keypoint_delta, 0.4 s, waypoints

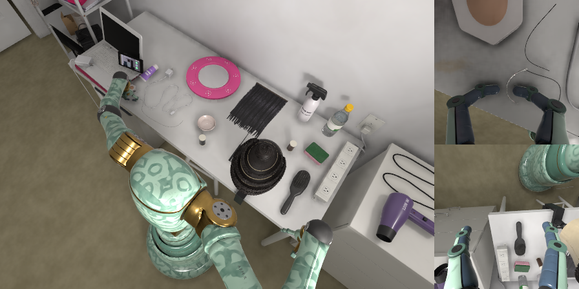R 277 817 81, 0 100 0, -79 0 62, 83, tips 0 -50 96, 0 49 97. L -398 1062 776, 0 100 4, 99 0 -15, 13, tips 0 12 83, 0 -12 84. Camera 1058, 4 89 45, 100 -4 0

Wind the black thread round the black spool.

R500500500500500500500500500 L500502500490500502510500498t500494501i500506501
